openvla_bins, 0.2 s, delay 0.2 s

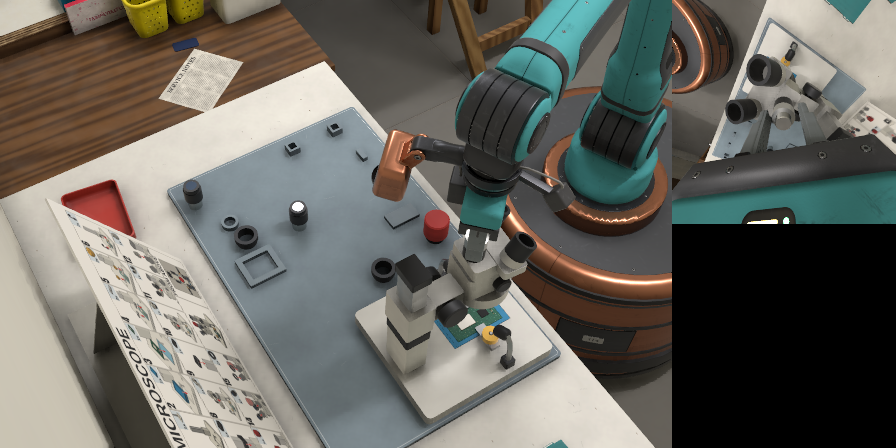R 181 17 1142, 1 60 80, -26 78 -57, 39. Camera 1183, -2 -59 -80

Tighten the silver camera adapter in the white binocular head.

128 129 130 128 103 97 90
